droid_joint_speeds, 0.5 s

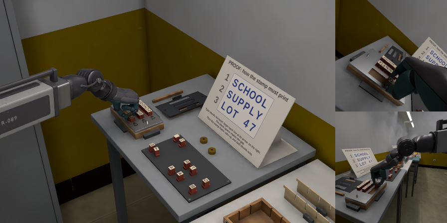R joints -25 82 32 -16 -43 26, 631 255 53, 8 3 -100, 99 14 8, 0, tips 16 38 121, 16 64 122, 7 33 70, -8 28 64, -17 31 57. Torso joints 693. Base. Camera 237 -1026 963, 32 76 -56, 91 -41 -4

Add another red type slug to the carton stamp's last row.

[0.02, 0.02, 0.023, 0.09, -0.12, -0.07, 1.00, -0.003, 0.001, 0.000, -0.001, 0.002, 0.000, 0.000, 0.000, 0.000, 0.000, 0.000, 0.000, 0.000, 0.000, 0.000, 0.000, 0.000, 0.000, 0.000]
